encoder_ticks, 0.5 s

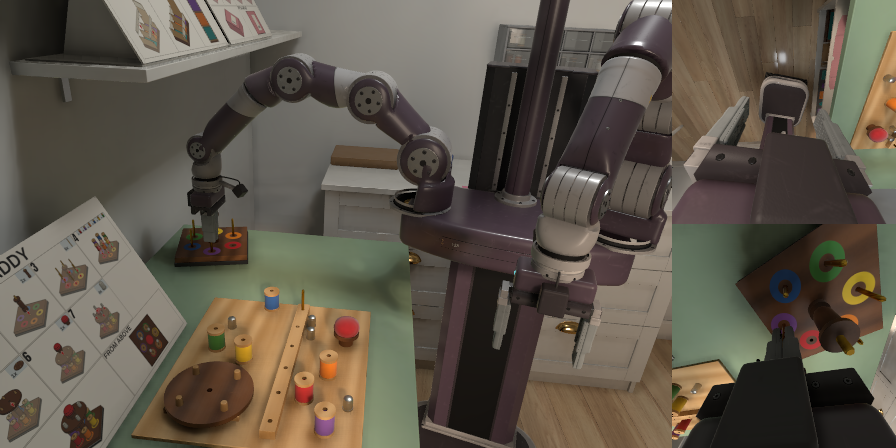R joints 83 47 22 66 0 45 -5, 121 -679 851, 0 0 -100, -98 -21 0, 5. L joints -21 16 23 100 0 41 21, 410 56 955, 0 0 -100, 0 -100 0, 94. Torso joints 684. Base. Camera 1037 -24 1377, -86 -31 -41, -36 93 4
2993,2581,2294,2803,2049,2560,1989,5,1812,2232,2306,3190,2048,2513,2284,94,684,0,0,2048

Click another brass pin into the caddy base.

2992,2600,2298,2794,2047,2547,1990,0,1810,2233,2305,3189,2047,2514,2286,94,683,0,0,2048
